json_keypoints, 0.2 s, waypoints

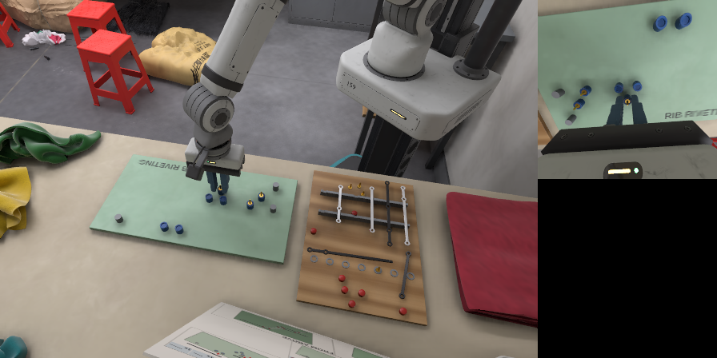R 634 -16 41, 0 0 -100, 62 -78 0, 14. Base. Camera 869 408 650, -42 -47 -77, -76 65 2
{"arm": {"points": [634.2, -16.3, 160.7, 623.7, -3.1, 40.6, 645.1, -29.9, 40.7]}, "base": [0.0, 0.0, 0.000]}

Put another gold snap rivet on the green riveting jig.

{"arm": {"points": [633.3, -16.3, 168.4, 623.0, -3.1, 48.3, 644.3, -30.0, 48.4]}, "base": [-0.1, 0.0, 0.000]}
